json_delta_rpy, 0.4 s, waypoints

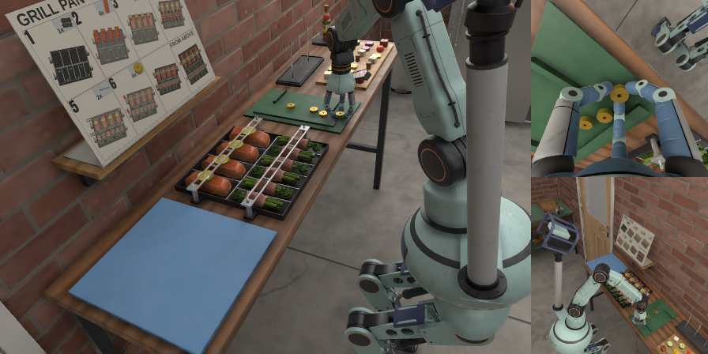R 296 -333 23, 0 0 -100, -8 100 0, 21, tips 0 -19 146, 16 9 146, -17 9 146. Base. Camera 48 810 692, 34 -71 -62, -93 -36 -10

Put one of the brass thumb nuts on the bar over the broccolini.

{"arm": {"position": {"x": 4.5, "y": 10.9, "z": 26.0}, "rotation": {"roll": -0.1, "pitch": -0.3, "yaw": 3.2}, "grip": 0.04, "thumb": {"thumb_x": 0.0, "thumb_y": 14.1, "thumb_z": -6.2}, "index": {"index_x": -18.4, "index_y": -10.3, "index_z": -10.3}, "middle": {"middle_x": 18.3, "middle_y": -9.5, "middle_z": -9.3}}, "base": {"forward": 0.0, "left": 0.1, "turn_left": 0.0}}
